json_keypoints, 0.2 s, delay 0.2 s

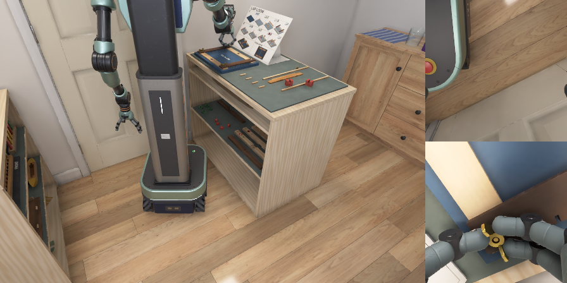R 616 -355 843, 0 -1 -100, -6 100 -1, 6, tips 0 -14 129, 12 5 129, -12 13 131. L 80 286 488, 0 6 -100, 3 100 6, 126, tips 0 75 145, 12 -74 147, -12 -74 147. Base. Camera -1280 -248 1480, 78 0 -62, 0 -100 0
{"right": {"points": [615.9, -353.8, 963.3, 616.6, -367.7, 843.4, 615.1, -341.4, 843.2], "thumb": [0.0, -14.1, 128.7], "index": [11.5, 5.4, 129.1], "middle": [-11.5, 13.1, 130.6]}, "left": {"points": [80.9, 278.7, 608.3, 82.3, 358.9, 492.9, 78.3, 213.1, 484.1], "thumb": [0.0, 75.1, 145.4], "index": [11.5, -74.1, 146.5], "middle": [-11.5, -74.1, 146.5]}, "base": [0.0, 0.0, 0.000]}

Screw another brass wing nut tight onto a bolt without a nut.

{"right": {"points": [617.8, -353.7, 963.9, 609.8, -361.2, 844.0, 624.2, -347.3, 843.8], "thumb": [0.0, -11.1, 128.4], "index": [11.5, 4.5, 129.3], "middle": [-11.5, 7.7, 129.5]}, "left": {"points": [80.6, 278.5, 608.4, 82.1, 358.7, 493.0, 78.2, 212.9, 484.2]}, "base": [-0.1, -0.1, 0.000]}
